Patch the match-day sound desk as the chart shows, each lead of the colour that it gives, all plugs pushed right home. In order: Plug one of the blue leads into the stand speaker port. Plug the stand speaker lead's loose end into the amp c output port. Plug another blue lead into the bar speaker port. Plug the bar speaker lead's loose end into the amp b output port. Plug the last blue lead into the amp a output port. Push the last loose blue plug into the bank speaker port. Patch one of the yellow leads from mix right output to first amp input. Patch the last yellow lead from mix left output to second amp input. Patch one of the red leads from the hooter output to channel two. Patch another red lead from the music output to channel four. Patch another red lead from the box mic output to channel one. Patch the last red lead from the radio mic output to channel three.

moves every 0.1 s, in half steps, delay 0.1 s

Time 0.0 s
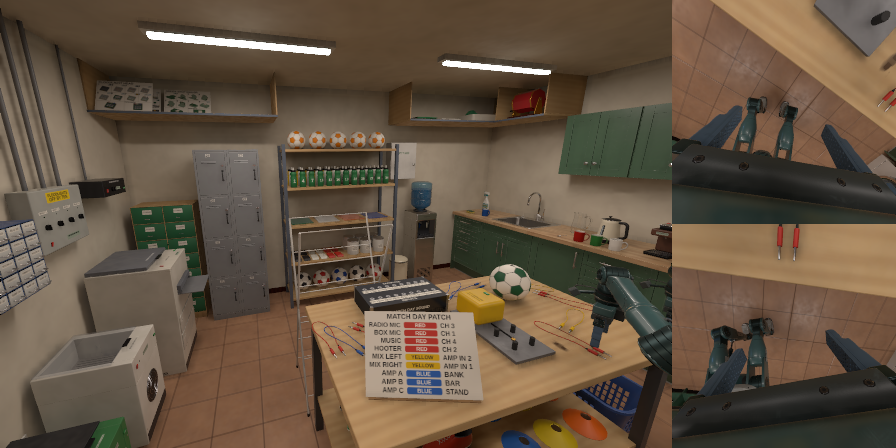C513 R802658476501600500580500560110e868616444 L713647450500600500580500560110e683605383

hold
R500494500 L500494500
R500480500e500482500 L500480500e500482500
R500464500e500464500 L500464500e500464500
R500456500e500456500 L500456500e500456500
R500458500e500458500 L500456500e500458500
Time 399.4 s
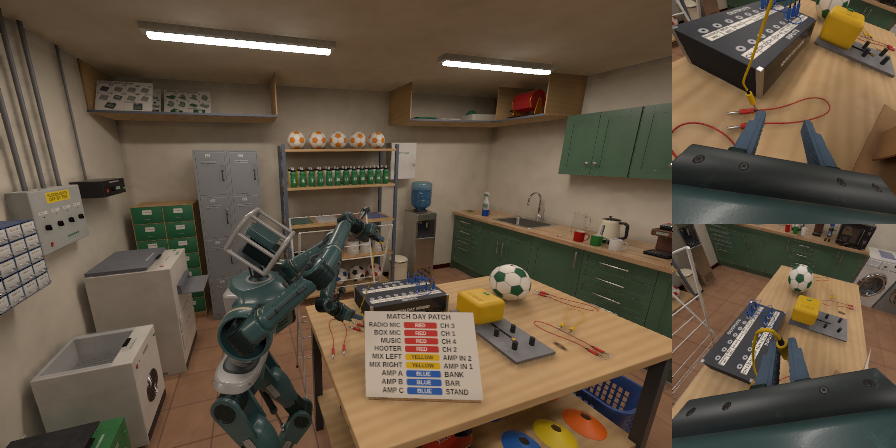C513 R550592551573552544564470429013e485591461 L524681544570553547556500417050e497598570

hold
hold
hold
hold
hold
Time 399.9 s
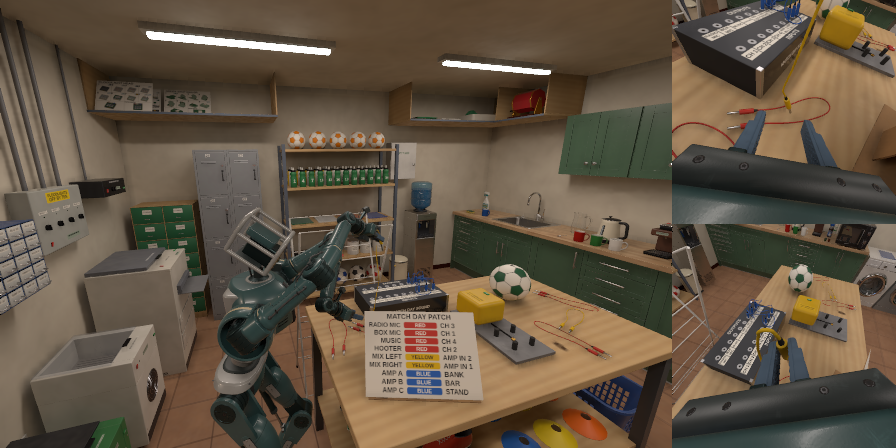C513 R550592551573552544564470429013e485591461 L524681544570553547556500417050e497598570

hold
hold
hold
hold
hold
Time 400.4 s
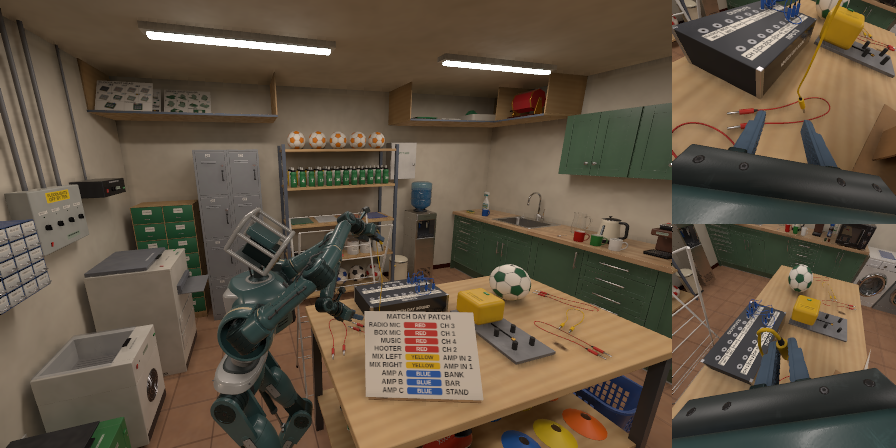C513 R550592551573552544564470429013e485591461 L524681544570553547556500417050e497598570

hold
hold
hold
hold
hold
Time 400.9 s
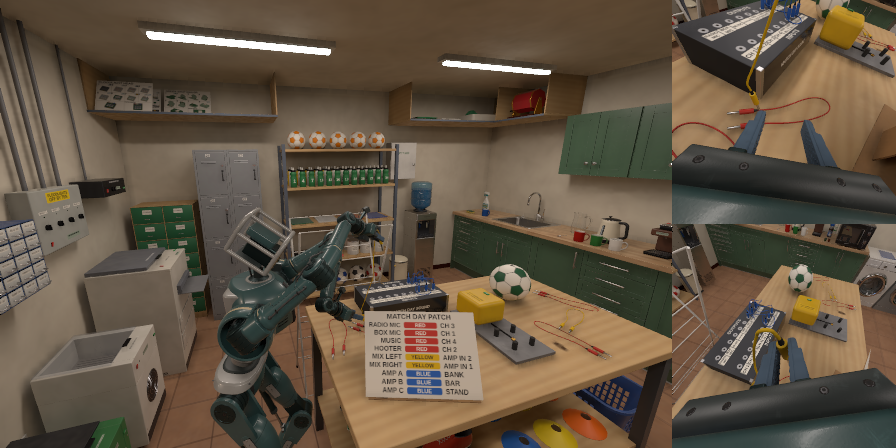C513 R550592551573552544564470429013e485591461 L524681544570553547556500417050e497598570

hold
hold
hold
hold
hold
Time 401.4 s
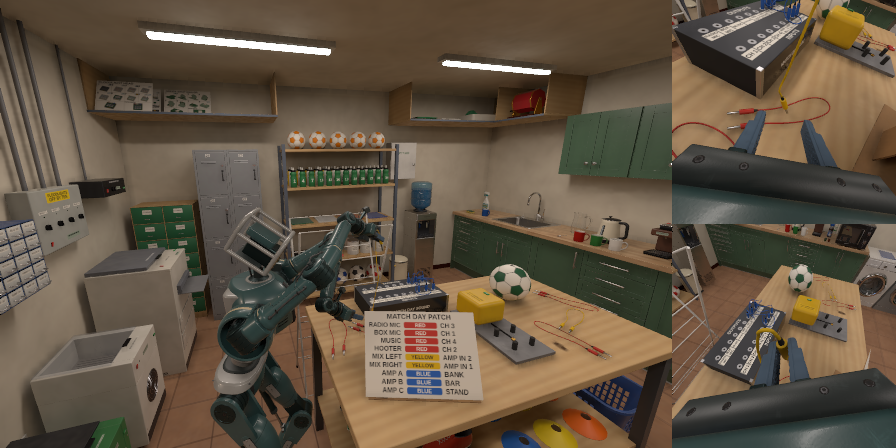C513 R550592551573552544564470429013e485591461 L524681544570553547556500417050e497598570

hold
hold
hold
hold
hold
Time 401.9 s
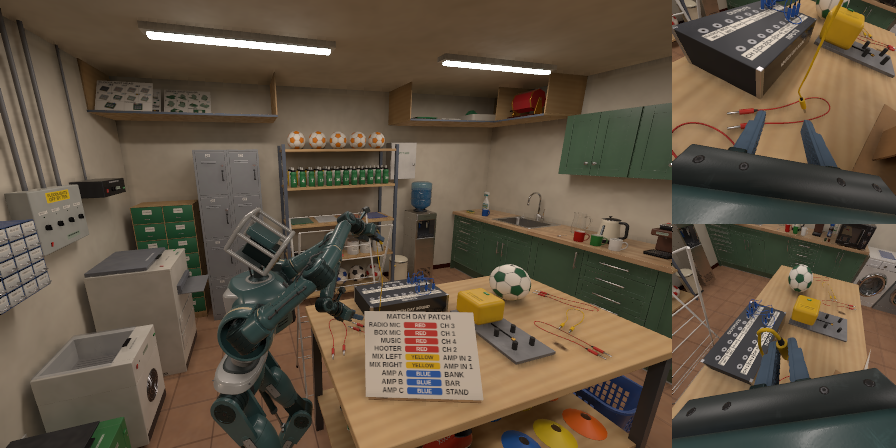C513 R550592551573552544564470429013e485591461 L524681544570553547556500417050e497598570

hold
hold
hold
hold
hold
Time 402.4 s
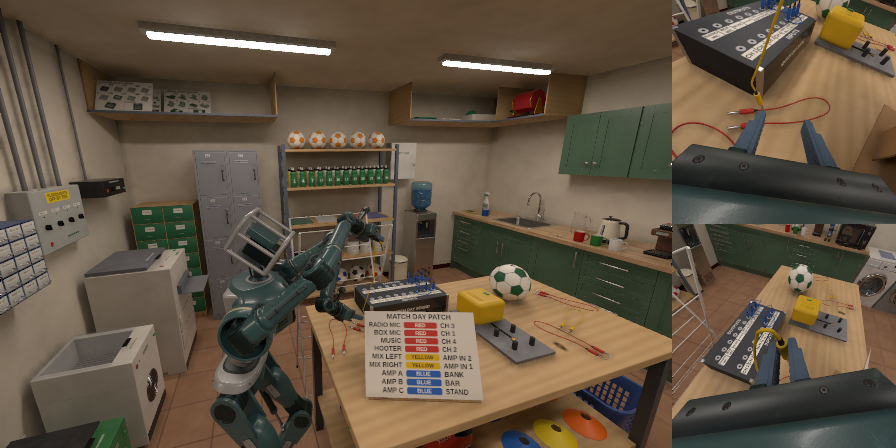C513 R550592551573552544564470429013e485591461 L524681544570553547556500417050e497598570

hold
hold
hold
hold
hold
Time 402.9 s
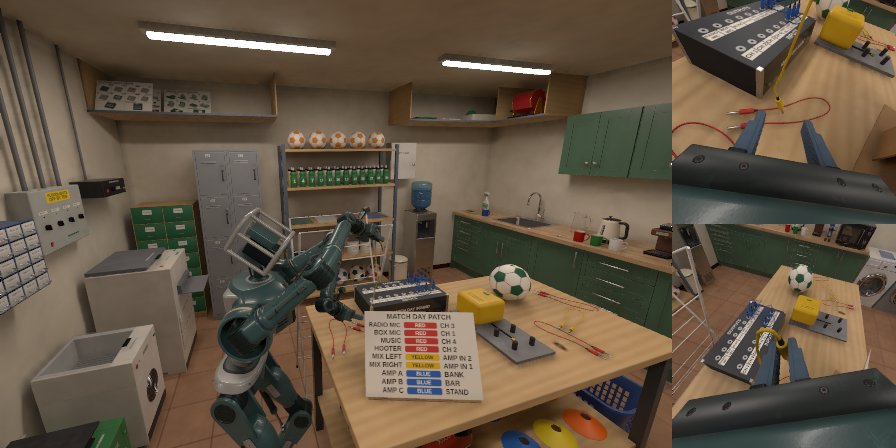C513 R550592551573552544564470429013e485591461 L524681544570553547556500417050e497598570

hold
hold
hold
hold
hold
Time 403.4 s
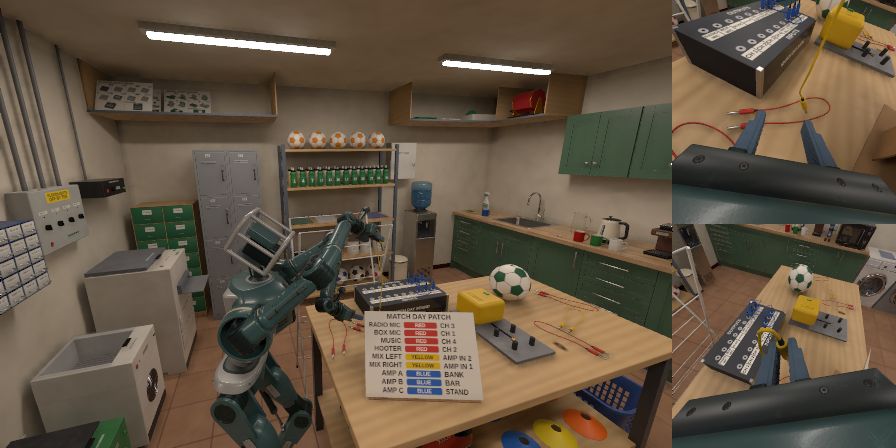C513 R550592551573552544564470429013e485591461 L524681544570553547556500417050e497598570

hold
hold
hold
hold
hold
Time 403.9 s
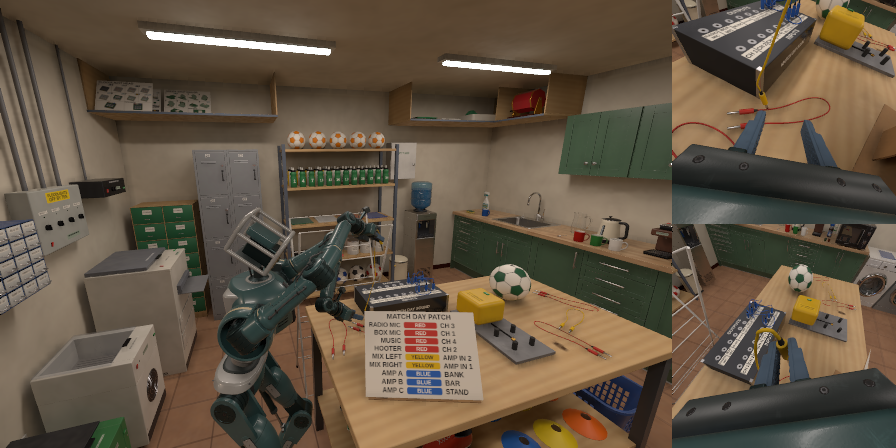C513 R550592551573552544564470429013e485591461 L524681544570553547556500417050e497598570

hold
hold
hold
hold
hold
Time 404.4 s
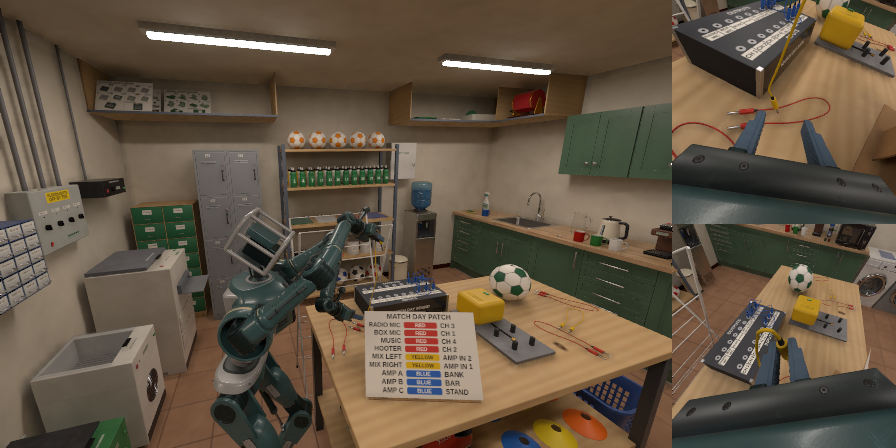C513 R550592551573552544564470429013e485591461 L524681544570553547556500417050e497598570

hold
hold
hold
hold
hold
